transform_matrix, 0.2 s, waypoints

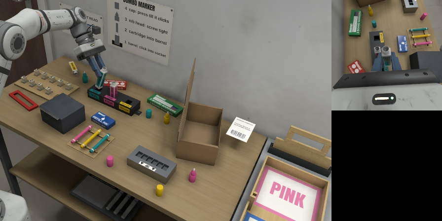R 632 -158 142, -29 -58 -76, -94 31 12, 21. Base. Camera -328 -614 819, 77 15 -63, 26 -96 9
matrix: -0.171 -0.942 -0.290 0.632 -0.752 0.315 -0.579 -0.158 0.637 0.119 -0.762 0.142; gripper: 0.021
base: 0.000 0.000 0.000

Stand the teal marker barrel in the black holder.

matrix: -0.139 -0.966 -0.219 0.658 -0.603 0.258 -0.755 -0.130 0.785 0.027 -0.619 0.131; gripper: 0.000
